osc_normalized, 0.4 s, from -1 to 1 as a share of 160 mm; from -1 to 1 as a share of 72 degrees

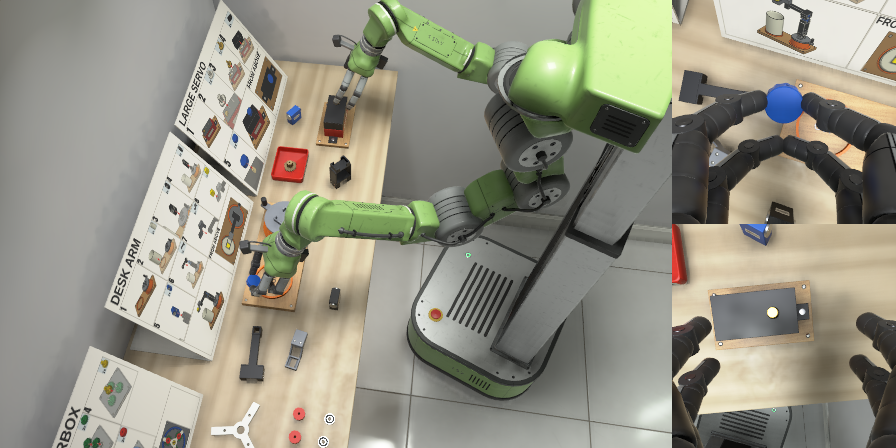R 570 -50 136, 35 11 -93, 31 -95 1, 108, tips 18 -62 147, 18 62 147, -18 62 147, -18 -62 147. L 442 532 153, 35 31 -88, 61 -79 -4, 23, tips 18 19 146, 18 -20 146, -18 -6 141, -18 6 141. Base. Camera 14 884 1276, 28 -42 -86, -86 -51 -3

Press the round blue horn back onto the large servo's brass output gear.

[-0.217, -0.444, 0.068, 0.015, -0.051, -0.113, -0.72, 0.000, 0.000, 0.000, 0.000, 0.000, 0.000, 0.000, 0.000, 0.000, 0.000, 0.000, 0.000, 0.138, -0.562, 0.002, -0.015, 0.050, -0.118, 0.89, 0.000, -0.050, -0.027, -0.006, 0.074, -0.045, 0.000, 0.072, -0.041, 0.000, -0.066, -0.041, 0.000, 0.000, 0.000]
